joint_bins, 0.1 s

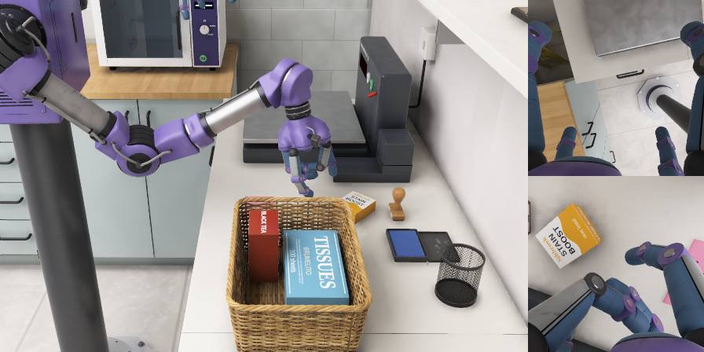R joints 36 -13 83 27 -134 -98, 703 -205 68, 22 -17 -96, -79 55 -28, 0, tips 0 35 116, 30 0 179, 0 -5 140, -100 0 179. L joints 22 111 124 -94 92 -56, 463 400 392, 35 -9 -93, 45 -86 26, 195, tips 0 110 179, 110 0 179, 0 -110 179, -110 0 179. Camera 505 -1426 765, 5 88 -48, 100 -6 0

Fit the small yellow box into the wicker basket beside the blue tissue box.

130 128 123 114 141 124 0 128 128 128 128 128 128 128 128 128 128 128 128 128 129 128 129 127 128 255 128 128 128 128 128 128 128 128 128 128 128 128
